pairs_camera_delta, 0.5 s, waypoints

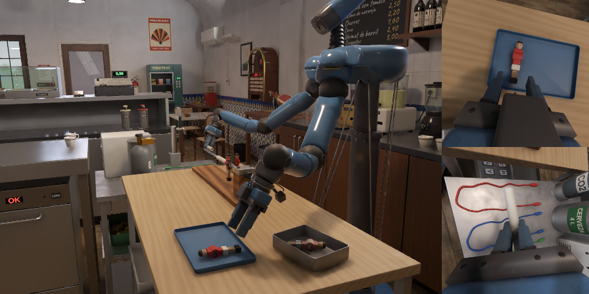R -77 -2 2150, -29 90 -31, -83 -40 -39, 18. L 46 223 983, -48 88 -1, -34 -17 93, 50. Base. Camera 483, -2 -98 -19

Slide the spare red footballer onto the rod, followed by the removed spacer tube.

R: position x=-1 y=+0 z=+0 grip=-18 | L: position x=-30 y=+52 z=-1 rotation rx=+0.1 ry=+0.1 rz=+0.0 | base forward=+0 left=+0 turn_left=+0.0
